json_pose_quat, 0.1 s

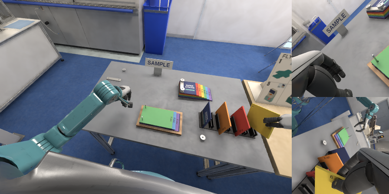R 420 -443 174, 38 0 -93, 0 100 0, 0, tips 15 39 124, 18 54 125, 5 54 125. L 447 196 110, 0 0 -100, -100 1 0, 29, tips 15 -25 125, 21 -69 125, 4 -69 126. Base. Camera 105 16 637, 60 13 -79, 21 -98 0
{"right": {"position": [0.420, -0.443, 0.174], "rotation": [0.192, 0.001, 0.981, -0.001], "gripper": 0.000, "thumb": [0.015, 0.039, 0.124], "index": [0.018, 0.054, 0.125], "middle": [0.005, 0.054, 0.125]}, "left": {"position": [0.447, 0.196, 0.110], "rotation": [0.000, 0.704, -0.710, -0.001], "gripper": 0.029, "thumb": [0.015, -0.025, 0.125], "index": [0.021, -0.069, 0.125], "middle": [0.004, -0.069, 0.126]}, "base": [0.000, 0.000, 0.000]}

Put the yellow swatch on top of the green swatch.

{"right": {"position": [0.420, -0.439, 0.233], "rotation": [0.192, -0.009, 0.981, -0.003], "thumb": [0.018, 0.064, 0.112], "index": [0.020, 0.035, 0.117], "middle": [0.005, 0.046, 0.121]}, "left": {"thumb": [0.015, -0.024, 0.124]}}
